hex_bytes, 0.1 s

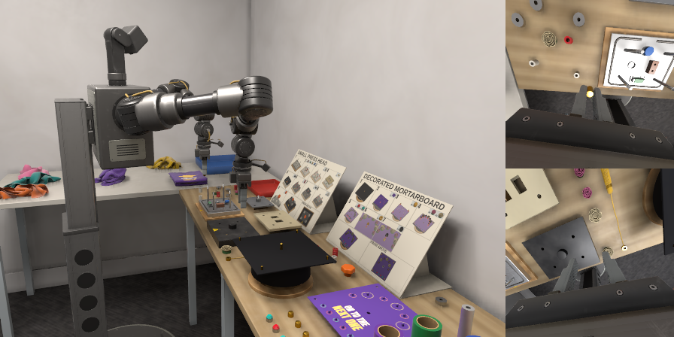R -33 444 1330, 0 100 0, 17 0 -98, 46. L -231 455 1826, 0 100 0, 18 0 -98, 12. Base. Camera 611, 0 23 97, 100 -1 0

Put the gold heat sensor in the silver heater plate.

800800800800800800955800800800800800800EE080080075A
